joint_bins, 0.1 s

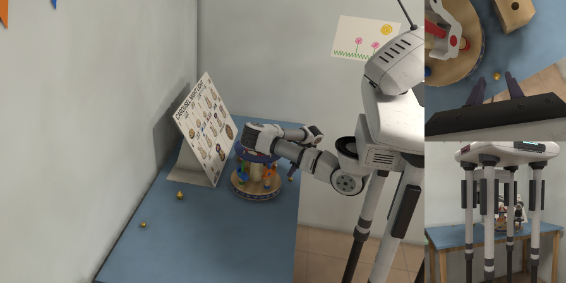R joints 19 93 107 117 111 82 -121, 408 -433 854, 29 -10 -95, -33 -94 0, 42. Torso joints 682. Base. Camera 462 1148 1912, 17 -84 -51, -98 -21 3

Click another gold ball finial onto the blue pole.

128 126 131 127 131 126 127 98 128 128 128 128
